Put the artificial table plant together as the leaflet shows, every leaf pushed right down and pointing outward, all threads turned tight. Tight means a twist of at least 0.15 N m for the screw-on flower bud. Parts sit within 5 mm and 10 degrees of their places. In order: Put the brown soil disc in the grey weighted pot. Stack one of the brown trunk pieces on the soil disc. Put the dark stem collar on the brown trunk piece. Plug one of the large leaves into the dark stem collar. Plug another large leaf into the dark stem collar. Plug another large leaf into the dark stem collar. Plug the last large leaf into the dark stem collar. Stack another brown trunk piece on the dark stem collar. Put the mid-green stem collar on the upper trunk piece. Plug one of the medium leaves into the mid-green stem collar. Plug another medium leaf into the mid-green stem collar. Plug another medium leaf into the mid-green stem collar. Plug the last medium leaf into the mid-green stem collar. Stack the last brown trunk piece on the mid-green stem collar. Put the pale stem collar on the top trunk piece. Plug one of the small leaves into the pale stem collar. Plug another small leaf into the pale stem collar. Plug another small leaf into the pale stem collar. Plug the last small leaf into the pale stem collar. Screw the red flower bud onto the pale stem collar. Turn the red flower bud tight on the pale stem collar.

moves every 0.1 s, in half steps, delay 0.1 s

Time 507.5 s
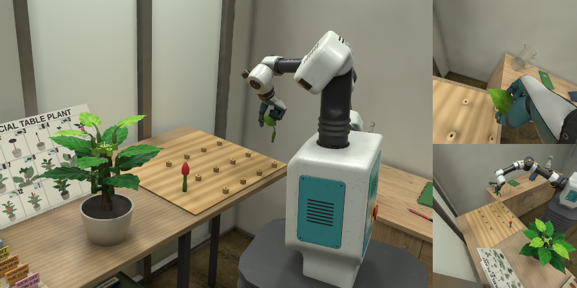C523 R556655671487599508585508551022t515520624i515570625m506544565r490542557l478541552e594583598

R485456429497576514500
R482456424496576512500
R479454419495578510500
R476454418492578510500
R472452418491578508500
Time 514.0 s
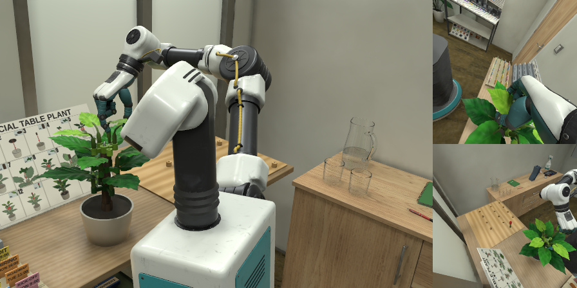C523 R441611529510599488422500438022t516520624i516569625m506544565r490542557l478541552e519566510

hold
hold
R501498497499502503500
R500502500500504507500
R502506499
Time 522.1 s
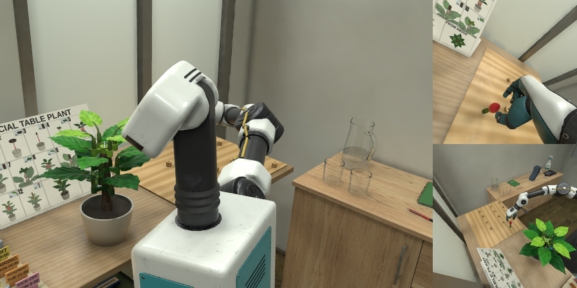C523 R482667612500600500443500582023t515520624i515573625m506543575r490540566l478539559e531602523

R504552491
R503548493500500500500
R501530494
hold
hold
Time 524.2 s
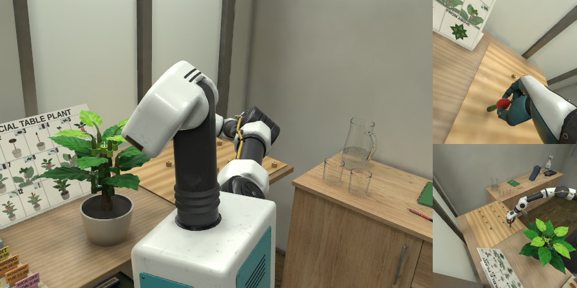C523 R482678612500600500443500582010t515530624i515566625m506544571r490540563l479539556e529605523

R501412494m500500497r500500497l500500498
R500384493m500500497r500500497l500500498
R500366488
R488356481500494500500m500500497r500501498l500501498
R473358469499488498500
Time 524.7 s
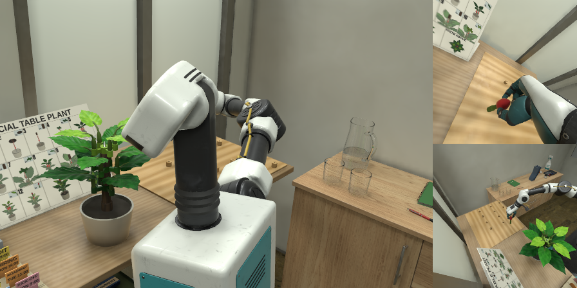C523 R482656612500600500443500582010t515530624i515566625m507544566r490540559l479540553e532599522

R452368455499478498500
R436376441500472500500m500501498r500501499l500501499
R428386432498468501500
R428390427498466501500
R426392424498464501500r499501499
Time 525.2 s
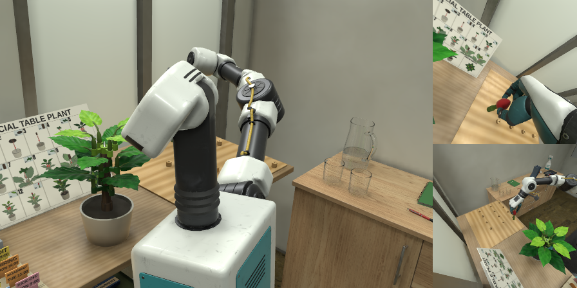C523 R470626602500600500429500571010t515530624i515566625m507545563r490541557l478541551e530585519

R426396421500464500500
R430398419500462500500
R430398416498462501500
R432398415498460501500
R433402410498458501500
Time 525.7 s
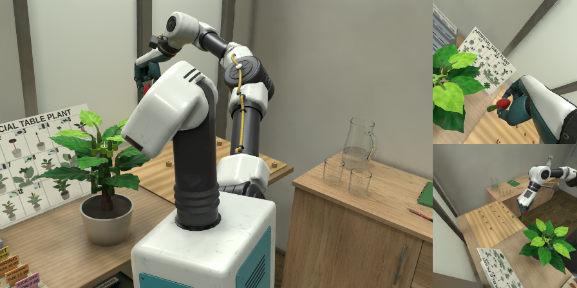C523 R454603585501600500413500549010t515530624i515566625m507545563r490542556l478541551e521571513

R434414404500450500500
R438434399498442501500
R451474408498434501500
R463512417498428501500
R473542425498426501500
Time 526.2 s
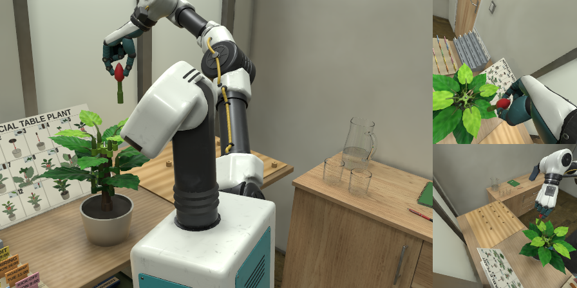C523 R437584561501600500400501504010t515530624i515566625m507545563r490542556l478541551e509563508

R478552429498426501500
R481558434498430501500
R484558441498438501500
R490554459498460501500
R497544481
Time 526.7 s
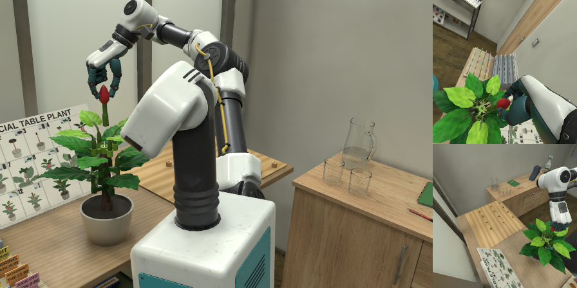C523 R431596545500600500415500447010t515530624i515566625m507545563r490542556l478541551e505564508

R503526493
hold
R502498496
hold
hold
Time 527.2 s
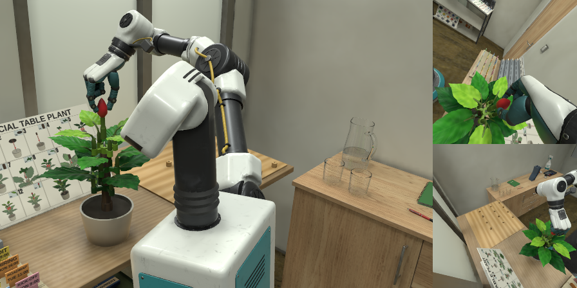C523 R430602543500600500419500441010t515530624i515566625m507545563r490542556l478541551e506565509

hold
hold
R503498501
hold
hold
R501496497
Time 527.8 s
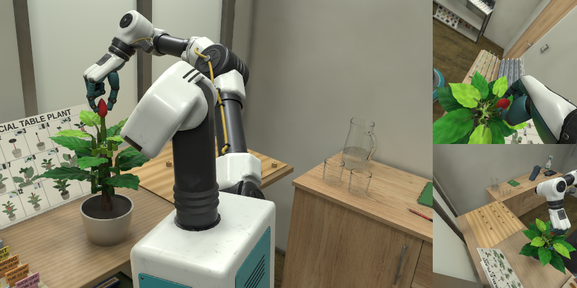C523 R430603544500600499419500441010t515530624i515566625m507545563r490542556l478541551e506565509

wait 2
R502498496503500501500
R504500495502500503500
R506502494502500503500
R507502496
R505502497
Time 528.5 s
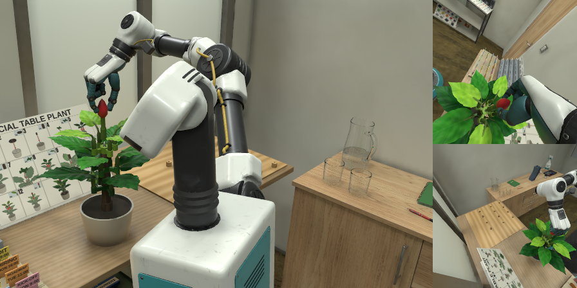C523 R431603544499600500419499441010t515530624i515566625m507545563r490542556l478541551e507565509

R502502496
R500504496
R500504496
R502506496
R502506496
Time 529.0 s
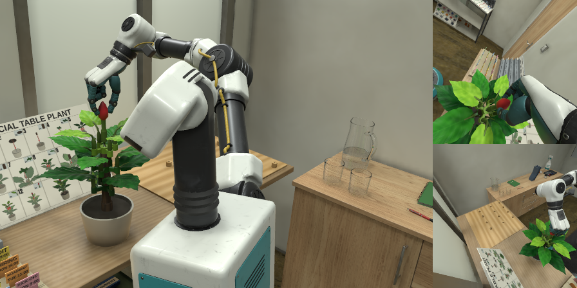C523 R431605544499600501419499441010t515530624i515566625m507545563r490542556l478541551e508565509

R502506496
R501504497
R501506497
R501506497
R502504496
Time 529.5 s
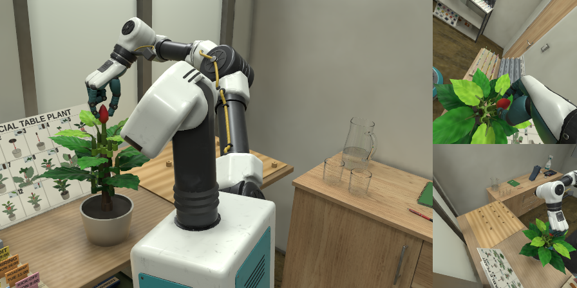C523 R431607544499600501419499441010t515530624i515566625m507545563r490542556l478541551e509566510

R501496497
R501496497
hold
hold
hold
hold
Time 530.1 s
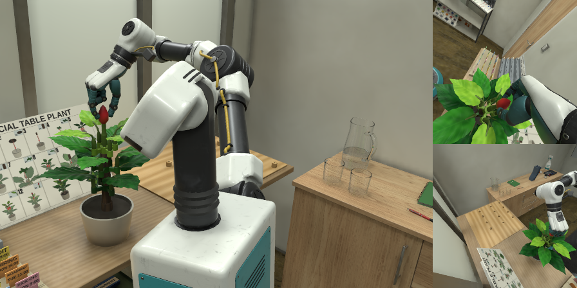C523 R431607544499600501419499441010t515530624i515566625m507545563r490542556l478541551e509566510

Rt501508498i501493498m500500501r500500501l500500501
Rt500498500i500502500m500500502
Rt499495500i500505500m500500503r500499502l500499502
Rt495497500i504503500r500499502
Rt489500500i510499500m500500502r500499502l501499502
Rt486505500i514495500m500500502r500500502
Rt488507500i512493500r500500502l501500502
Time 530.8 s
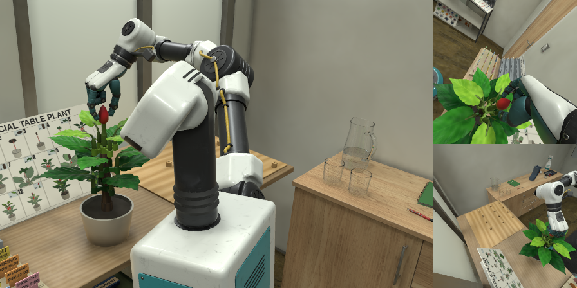C523 R431607544499600501419499441015t507527624i523569625m507545566r490541559l478540554e509566510

Rt495508500i505493500m500500502
Rt503510500i498491499r500500501
Rt508511499i494490498
Rt510507500r500500501
Rt509506499i496494498
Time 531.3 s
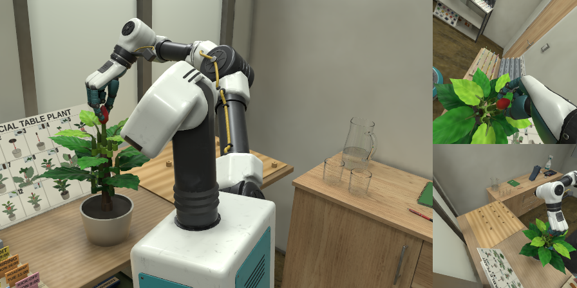C523 R431607544499600501419499441002t501536624i529559625m507545568r490541561l479540555e509566510

Rt509506499i495494498l500500501
Rt510506498i494494497m500500501
Rt511507498i494494497
Rt512508497i494494497
Rt512509497i494493497
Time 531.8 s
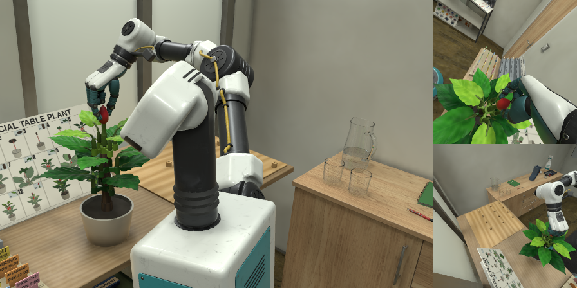C523 R431607544499600501419499441007t505531624i524563625m506545569r490541562l478540556e509566510

Rt511510497i494492497
Rt509511497
Rt504501500i497500500
Rt503498499i499502500
Rt502496500i499504500
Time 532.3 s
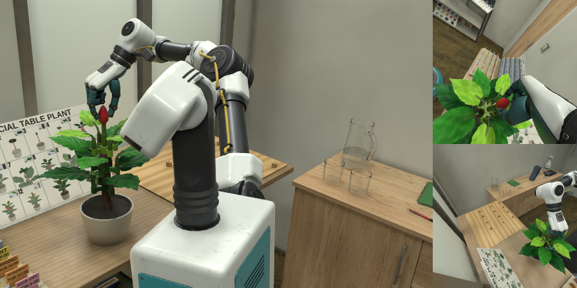C523 R431608544499600501419499441012t515529625i515567625m507545569r490541562l478540556e509566510

Rt499497499i502503499
Rt492499500i508501500
Rt485504500i513496500
Rt484508500i514493500
Rt490509500i508492500
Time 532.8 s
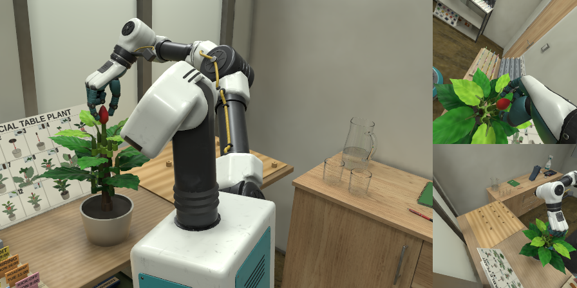C523 R431607544499600501419499441016t508526624i523569625m507545569r490541562l478540556e509566510

Rt500509499i501492499
Rt507510499i495490498
Rt509510499i494490498
Rt509506500i495494498
Rt509505500
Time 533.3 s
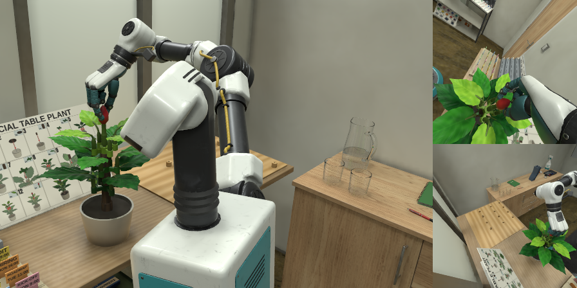C523 R431607544499600501419499441001t501536624i528559625m507545569r490541562l478540556e509566510

Rt509505499i495495498
Rt511506498i495495497
Rt512506497i494494497
Rt512508497i494493497
Rt511509497i494492497
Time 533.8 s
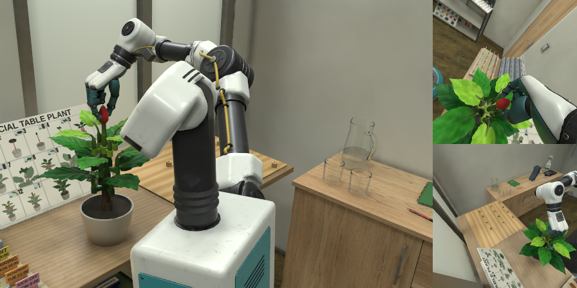C523 R431607544499600501419499441009t508531624i522564625m507545569r490541562l478540556e509566510

Rt510510497i495491497
Rt508511497
Rt504500500i498501500
Rt502497499i499504500
Rt500496500
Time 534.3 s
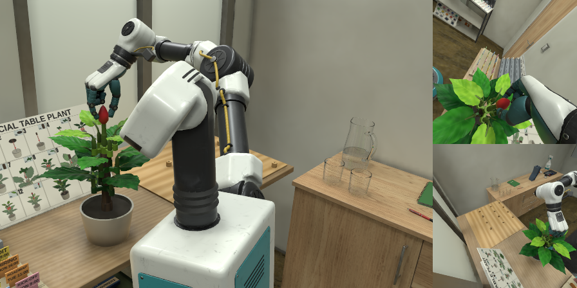C523 R431608544499600501419499441012t516529624i515567625m507545569r490541562l478540556e509566510

Rt494498500i505502500
Rt488502500i512498500
Rt484506500i515494500
Rt488508500i511492500
Rt496509499i504492499
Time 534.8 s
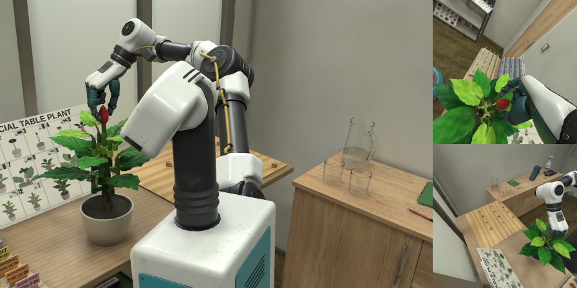C523 R431607544499600501419499441011t502529624i529566625m507545569r490541562l478540556e509566510

Rt504510499i497491498
Rt508510499i494490498
Rt509507500i495493499
Rt509506499i496494498
Rt510506499i496494497
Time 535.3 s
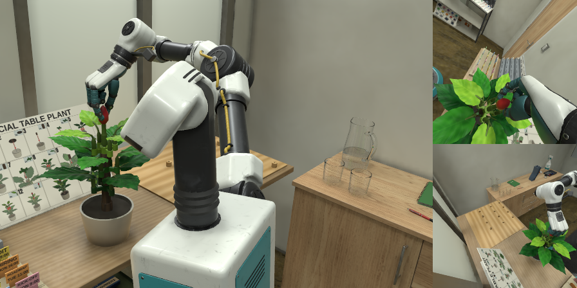C523 R431607544498600501419499441003t501535624i528560625m507545569r490541562l478540556e509566510

Rt510507498i494495497
Rt511507498i493495497
Rt512508497i493494497
Rt512509497i494492497
Rt511510497i495491498
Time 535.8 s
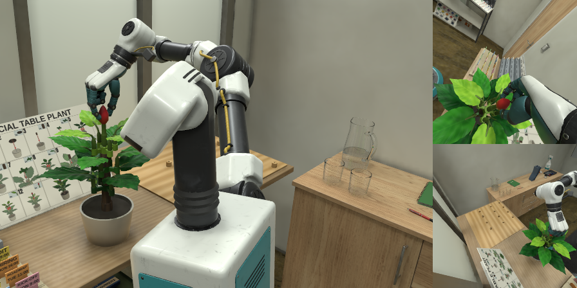C523 R431607544499600501419499441009t507530624i521564625m507545569r490541562l478540556e509566510

hold
Rt504501500i498500500
Rt502498500i499503500
Rt501496499i499504499
Rt497497499i502503499
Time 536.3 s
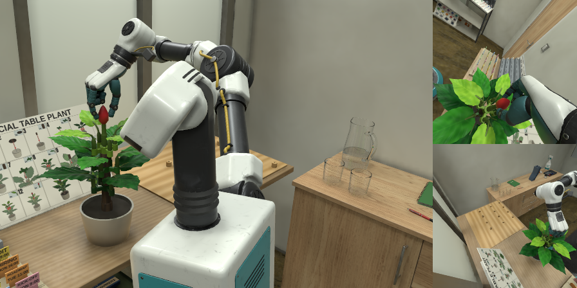C523 R431607544499600501419499441014t516528624i515568625m507545569r490541562l478540556e509566510

Rt490500500i509500500
Rt485505500i514495500
Rt486508500i514492500
Rt493508500i507492500
Rt501509500i499492499
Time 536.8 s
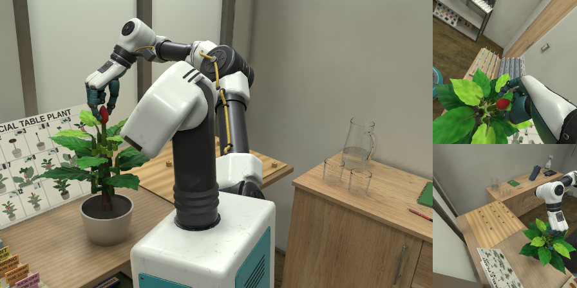C523 R431607544499600501419499441008t500531624i531564625m507545569r490541562l478540556e509566510

Rt507510499i495490498
Rt508510499i494491498
Rt509507499i496494498
Rt509506499i495494498
Rt511506499i495495498
